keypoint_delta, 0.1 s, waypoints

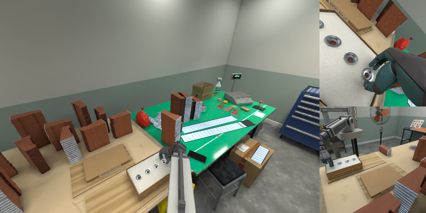R 30 804 646, -2 100 1, -70 -2 71, 41, tips 15 17 122, 24 73 123, 6 72 123, -7 29 65, -17 31 57. Base. Camera 904, 0 48 88, 100 0 0

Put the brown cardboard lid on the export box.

R500485499508500492492500509t500496500i500507500m500507500r499501507l500500505 B501500500
